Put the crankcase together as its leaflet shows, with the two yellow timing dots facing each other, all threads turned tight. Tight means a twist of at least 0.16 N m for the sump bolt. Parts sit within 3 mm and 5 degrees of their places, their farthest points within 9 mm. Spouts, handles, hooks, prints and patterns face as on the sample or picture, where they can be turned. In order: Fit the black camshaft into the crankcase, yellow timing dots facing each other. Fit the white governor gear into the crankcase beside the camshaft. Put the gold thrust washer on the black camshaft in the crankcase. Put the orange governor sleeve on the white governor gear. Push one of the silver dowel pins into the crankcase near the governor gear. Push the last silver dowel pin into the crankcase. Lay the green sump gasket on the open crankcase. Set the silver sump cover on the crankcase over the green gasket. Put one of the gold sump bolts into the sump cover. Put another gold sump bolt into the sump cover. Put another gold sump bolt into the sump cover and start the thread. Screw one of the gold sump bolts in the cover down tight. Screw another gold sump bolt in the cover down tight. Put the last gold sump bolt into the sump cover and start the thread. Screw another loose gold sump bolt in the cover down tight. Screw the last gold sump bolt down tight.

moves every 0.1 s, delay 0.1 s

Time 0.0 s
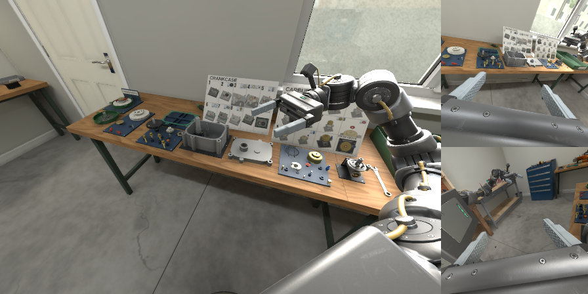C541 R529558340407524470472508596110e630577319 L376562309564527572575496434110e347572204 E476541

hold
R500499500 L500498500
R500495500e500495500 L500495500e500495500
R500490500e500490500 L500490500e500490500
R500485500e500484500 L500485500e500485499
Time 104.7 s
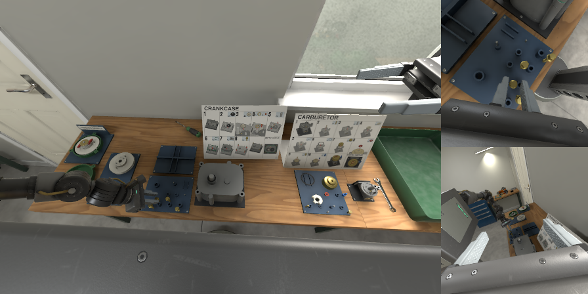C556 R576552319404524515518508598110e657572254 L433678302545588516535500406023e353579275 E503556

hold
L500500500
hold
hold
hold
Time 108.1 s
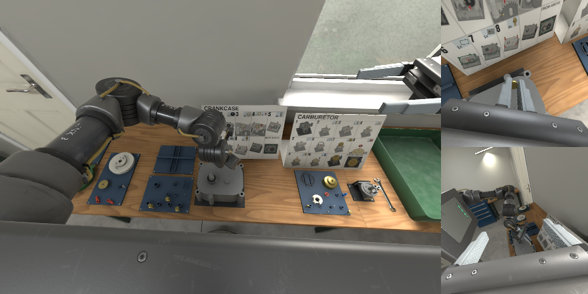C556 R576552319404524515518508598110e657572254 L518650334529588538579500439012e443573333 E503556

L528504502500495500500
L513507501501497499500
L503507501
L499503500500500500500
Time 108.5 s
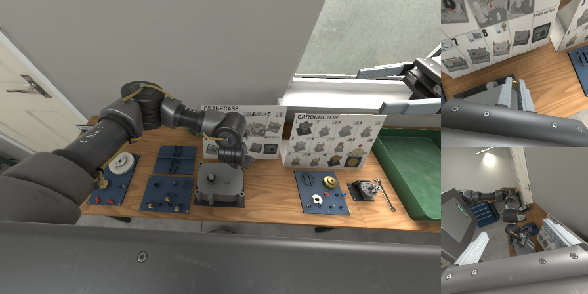C556 R576553319404524515518508598110e657572254 L525652335527588540582500443012e452574332 E503556

L499501500
hold
hold
hold
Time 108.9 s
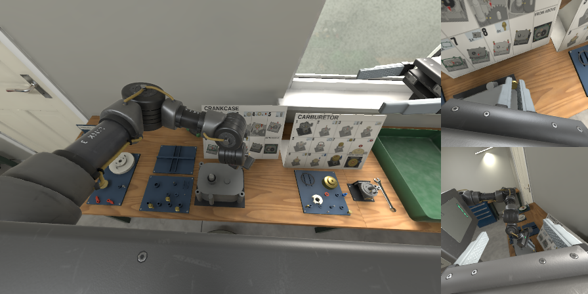C556 R576552319404524515518508598110e657572254 L526652335527588539582500443012e452575331 E503556

L500502500500500499500
L500504500
L500506500
L500506500
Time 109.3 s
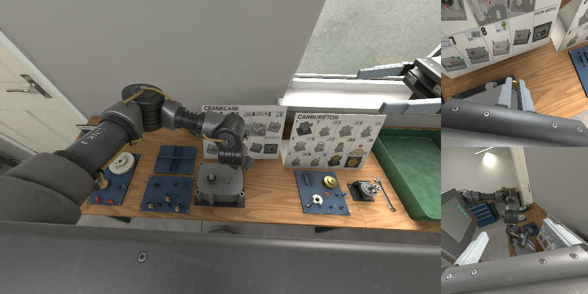C556 R576552319404524515518508598110e657572254 L526654335527588539582500443012e452576331 E503556

L500506500
L500505500
L499505500
L499506500
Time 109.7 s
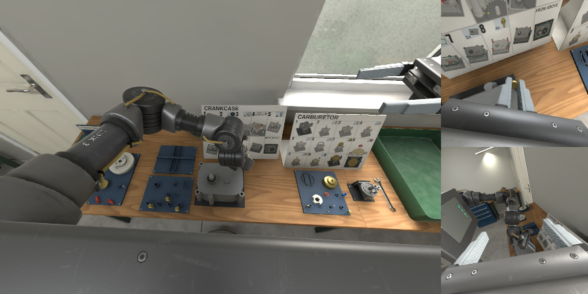C556 R576552319404524515518508598110e657572254 L526656335527588539582500443012e452577331 E503556

L500506500
L500506500
L500506499
L500506499
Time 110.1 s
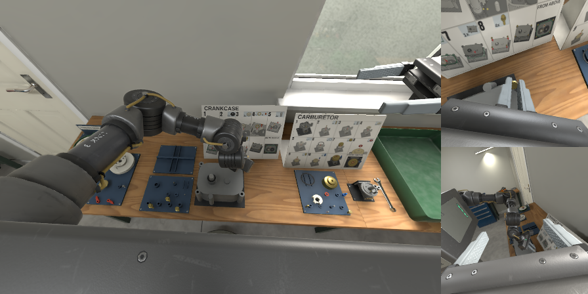C556 R576552319404524515518508598110e657572254 L526659335527588539582500443012e451579330 E503556

L500505500
L499505500
L499506500
L500506500
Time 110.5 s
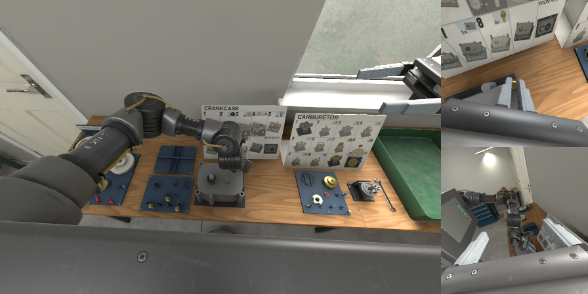C556 R576552319404524515518508598110e657572254 L526661335528588539582500443012e451581330 E503556

L500500500
hold
hold
hold
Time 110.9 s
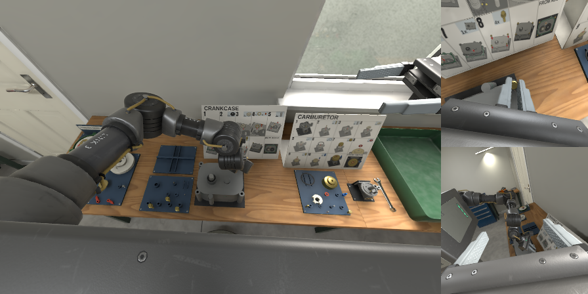C556 R576552319404524515518508598110e657572254 L526661335527588539582500443012e451581330 E503556

hold
hold
L500500500499500500510
hold
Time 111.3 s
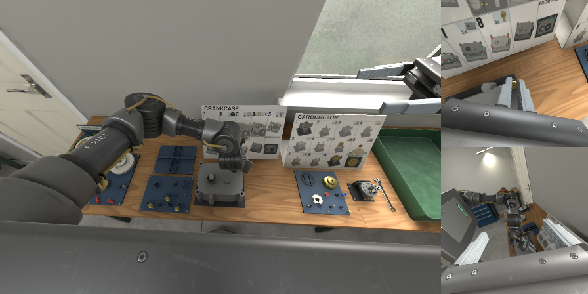C556 R576552319404524515518508598110e657572254 L526661335527588539582500443012e451581330 E503556

hold
hold
L500494499
L500484500
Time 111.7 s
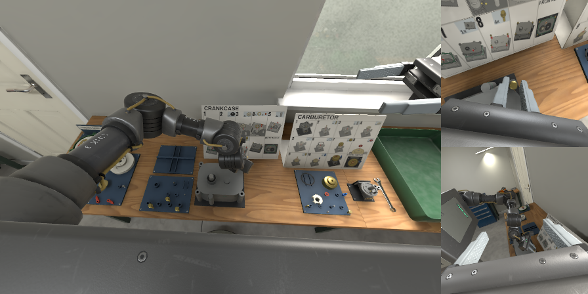C556 R576552319404524515518508598110e657572254 L526661335527588539582499443022e451581330 E503556

L495475498500501500500
L484469494500504500500
L469473488500508500500
L456484484500511500500
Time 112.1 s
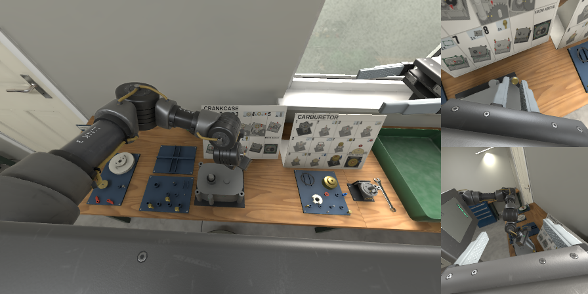C556 R576553319404524515518508598110e657572254 L519649333530588537579499438022e444573333 E503556

L448494481500513500500
L445500479500514501500
L445502478499514501500
L445502478499514501500
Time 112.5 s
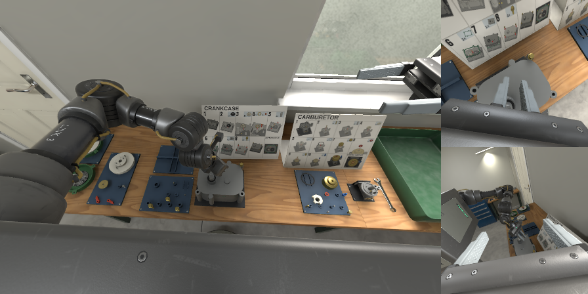C556 R576552319404524515518508598110e657572254 L501648325535588532567500426022e426573332 E503556

L446502479499514500500
L445502478499514500500
L444502479500514500500e425501457
L445502479500514501500
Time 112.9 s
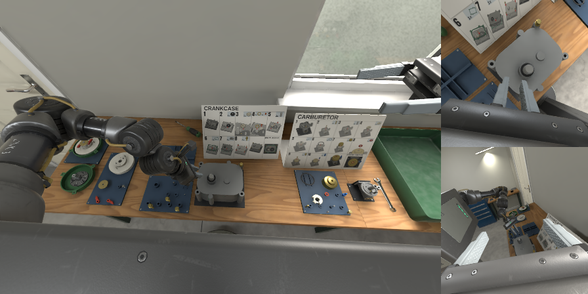C556 R576552319404524515518508598110e657572254 L475648316541588523549500413022e387576317 E503556

L446502478500514501500
L446501478500514500500
L445503478499514500500
L445507478499514500500
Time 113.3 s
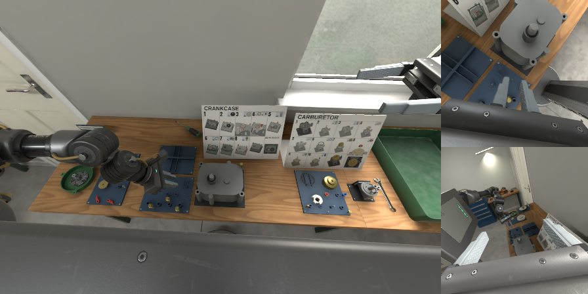C556 R576553319404524515518508598110e657572254 L455649308543589515533500406022e366574300 E503556

L455519481500513500500
L474536488500510501500
L493547494500506501500
L506547499e511525507
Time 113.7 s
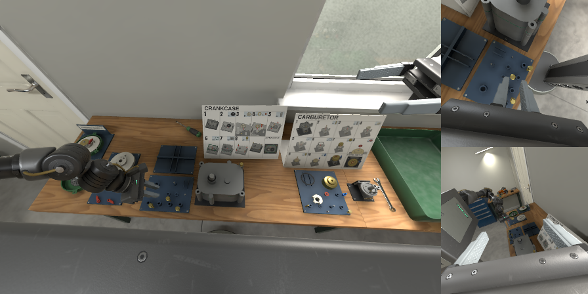C556 R576552319404524515518508598110e658572255 L440659302545589508518499402022e353572280 E503556

L510538501e512522510
L508524502
L503512500
hold
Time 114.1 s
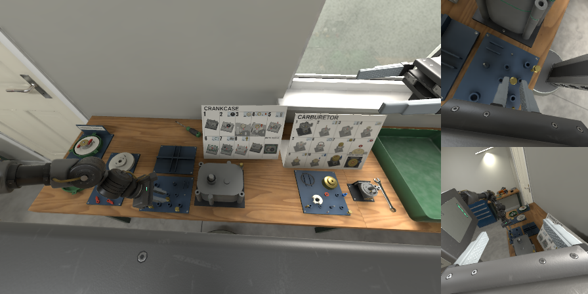C556 R576553319404524515518508598110e657572254 L443673301545589507517499401022e357581282 E503556

hold
L501500500
hold
hold
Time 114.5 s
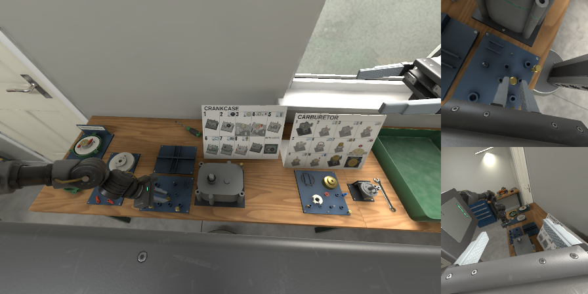C556 R576553319404524515518508598110e657572254 L443674301545589507517500401022e358582283 E503556

hold
L502506501
L504512501
L505513501
L504509501
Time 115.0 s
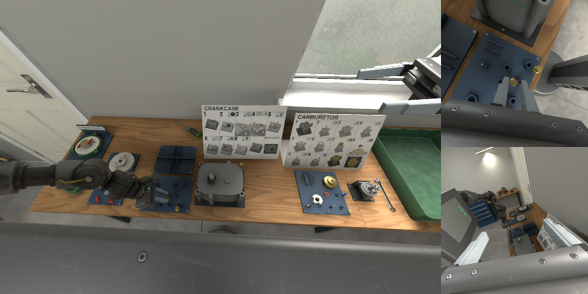C556 R576553319404524515518508598110e657572254 L444676302545589507517500401022e359584284 E503556

L502505500
hold
hold
hold
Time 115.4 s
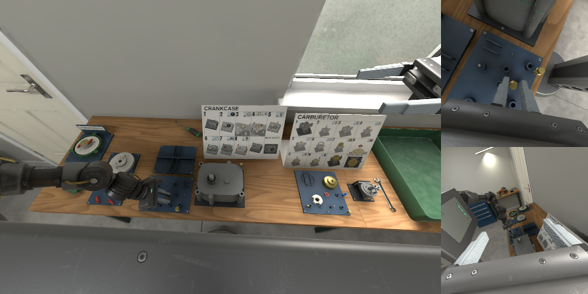C556 R576553319404524515518508598110e657572254 L445679302545589507517500401022e360586284 E503556

hold
L500500500500500500478
hold
L500500500
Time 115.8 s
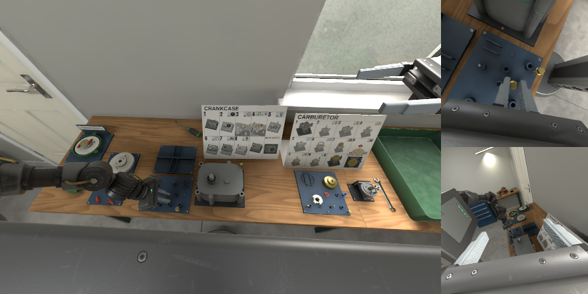C556 R576553319404524515518508598110e657572254 L445679302545589507517500401013e360586284 E503556

hold
L500494500
L500485500
L500472501
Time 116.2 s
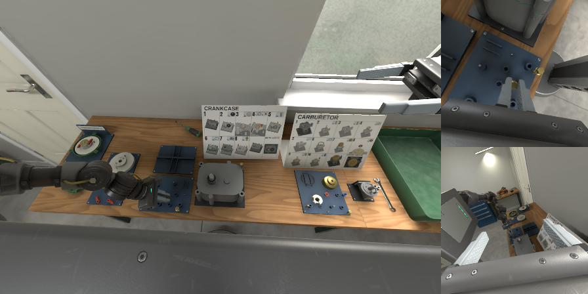C556 R576553319404524515518508598110e657572254 L445677302545589507517500401012e360585284 E503556

L500461500
L503455500
L510454500
L521460500500499500500e510485525
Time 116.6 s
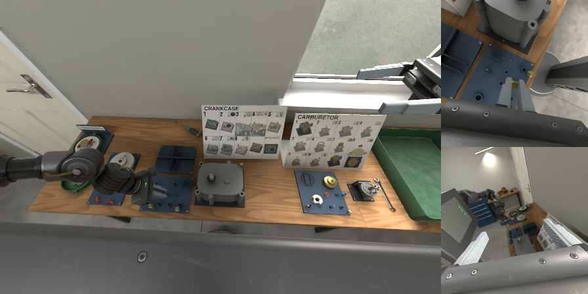C556 R576553319404524515518508598110e657572254 L447659302545589508517500401012e357576286 E503556

L536470501500497500500
L548483501500497500500
L555492501500497500500
L557497500500496500500
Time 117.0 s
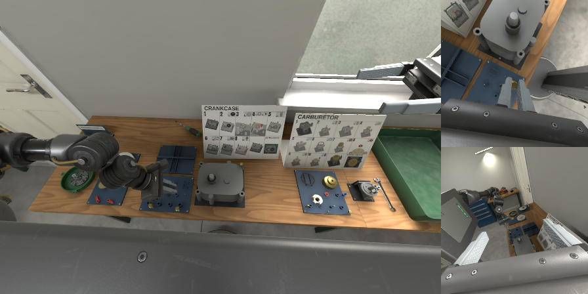C556 R576552319404524515518508598110e657572254 L464650302544589510521500402012e373577305 E503556

L557499500500496500500e572508553
L557499500500496500500e577502548
L557499500500496500500e580499540
L556500499500496500500e579497531
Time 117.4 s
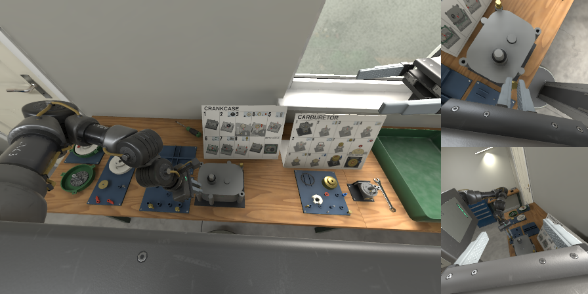C556 R576553319404524515518508598110e657572254 L485650302544589512526500403012e396580321 E503556

L557499500500496500500e578495524
L556499500500496500500e574495515
L555499500500496500500e567496509
L549501499500496499500e556498502
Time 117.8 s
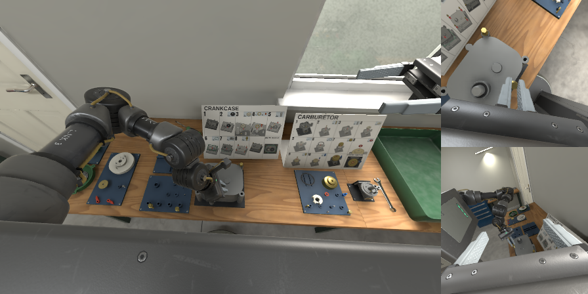C556 R576553319404524515518508598110e657572254 L508650302543589514531500405012e428578331 E503556

L542502499500497499500
L529504500500498500500
L514507500500499500500
L503507500
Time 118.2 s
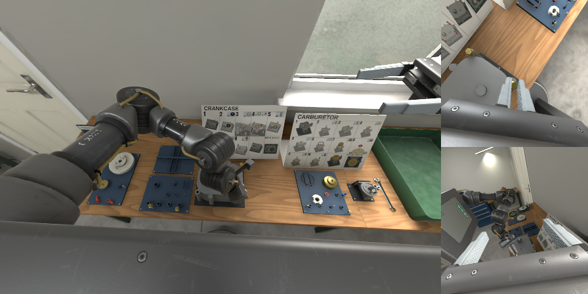C556 R576553319404524515518508598110e657572254 L524652302542589516535500406012e448579331 E503556

hold
hold
L500500500
hold
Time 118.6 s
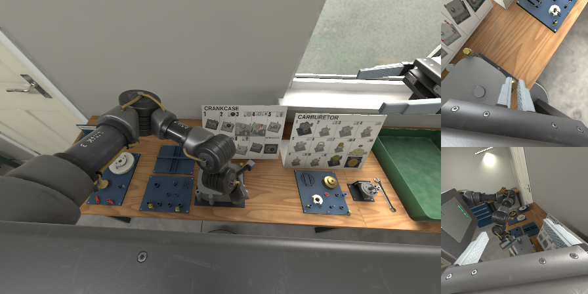C556 R576552319404524515518508598110e657572254 L524653302543589516535500406012e448580331 E503556

hold
L500502500
L500504501499499499500
L500506501
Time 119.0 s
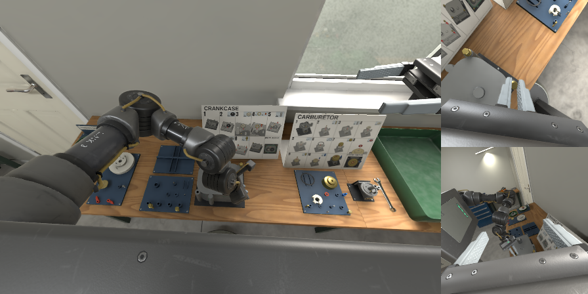C556 R576552319404524515518508598110e657572254 L525653302543589515535499406012e447581330 E503556

L500506500
L500506499
L500505500
L500505500
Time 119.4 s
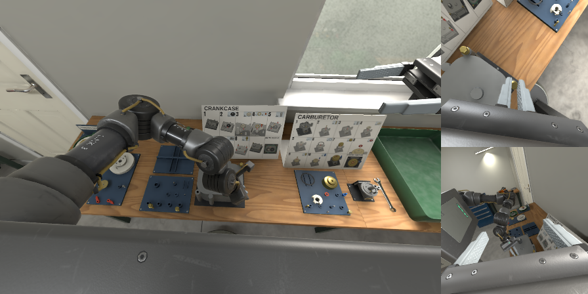C556 R576553319404524515518508598110e657572254 L525656302543589515536499407012e446583330 E503556

L499506500
L499506500
L500506500
L500505500
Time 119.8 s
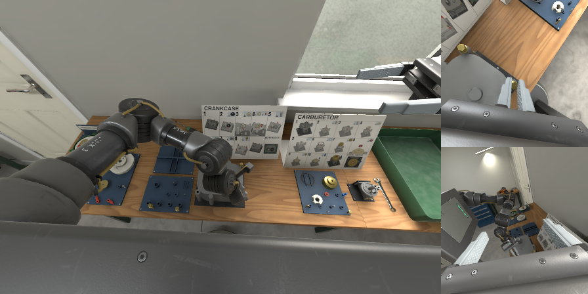C556 R576552319404524515518508598110e657572254 L525658302543589515536499407012e445586329 E503556

L500505500
L500506500
L500506500
L499506500
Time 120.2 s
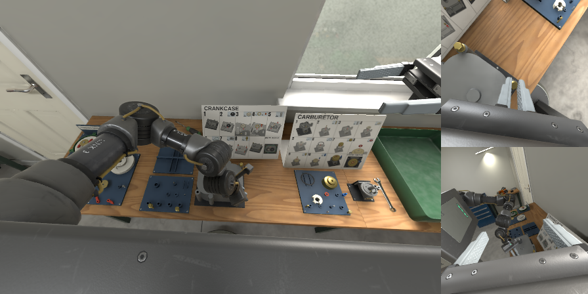C556 R576552319404524515518508598110e657572254 L525661302543589515536499407012e444588328 E503556

L499506500
L500500500
hold
hold
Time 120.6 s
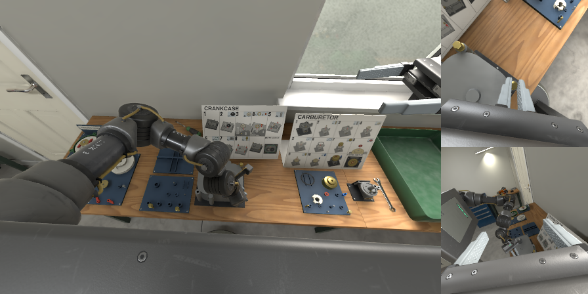C556 R576553319404524515518508598110e657572254 L525661303543589515536499407012e443588328 E503556

hold
hold
hold
L499500499500500500510
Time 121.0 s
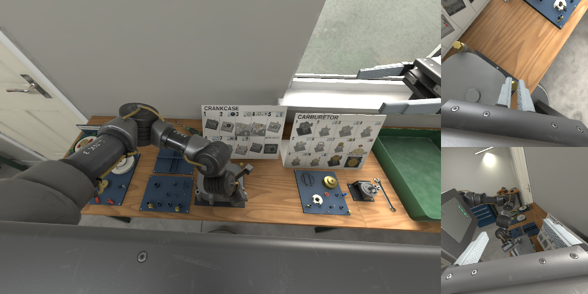C556 R576552319404524515518508598110e657572254 L525661302543589515536499407012e444588328 E503556

hold
hold
hold
R498501500 L499498500
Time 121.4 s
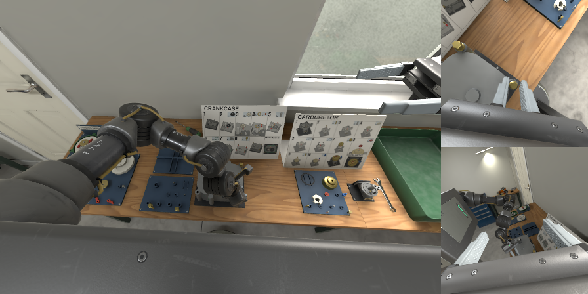C556 R576552319404524515518508598110e657572254 L525661302543589515536499407022e444588328 E503556

R495507501501498497500 L497490500499499501500
R491516502503495494500 L490484500499497501500
R486525503505492490500 L472487499497492503500
R480532503506490487500 L454495498495486505500
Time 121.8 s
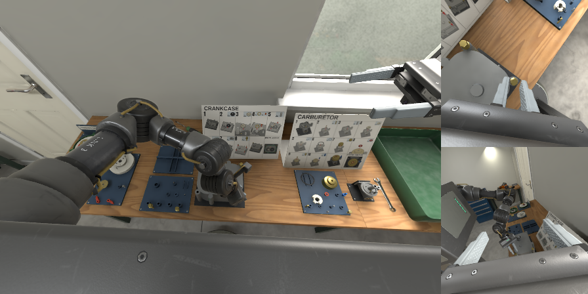C556 R573557320405529512514505599110e656571257 L521657302542589516539498408022e444585329 E503556

R477535504506489486500 L443501497494483505500
R477537505506489485500e487496533 L440504496493483505500e475482505
R478537505507489485500e489491530 L440505495493483506500e476477506
R480536504507489485500e489488528 L442505496494482506500e474483503
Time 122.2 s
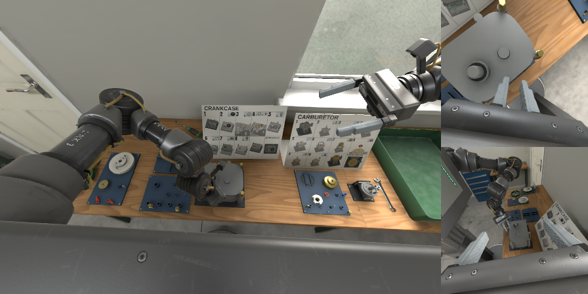C556 R564574322413549499495493600110e652569272 L496657300530594516562493422022e433576332 E503556

R481536504507489486500e488487529 L442506495493482506500e466491498
R480537504506489486500e486486529 L441506495493482506500e460495495
R479537505506490485500e484486530 L440506495493482506500e455496492
R479536505507490485500e482486531 L440506495493483506500
